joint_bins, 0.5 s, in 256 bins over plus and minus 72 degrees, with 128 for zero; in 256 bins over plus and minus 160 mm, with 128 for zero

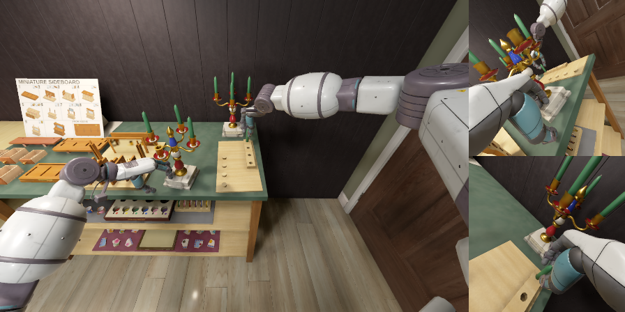R joints 125 54 -112 82 68 -43 47, 900 -418 88, 3 0 -100, 99 -10 3, 22, tips 21 36 153, 33 79 154, 9 79 154. L joints 65 28 -31 94 79 -65 -42, 769 41 42, 13 -34 -93, -30 88 -36, 61, tips 22 -17 153, 30 -99 154, 6 -99 154. Torso joints 423. Base. Head -24 40. Camera 216 -35 567, 70 -32 -63, -41 -91 0

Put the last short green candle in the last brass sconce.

128 128 128 128 128 128 128 28 128 131 128 128 125 128 128 122 128 128 128 128 128 128 128 128 99 128 128 128 128 128 128 128 128 128 128 128 128 128 128 128
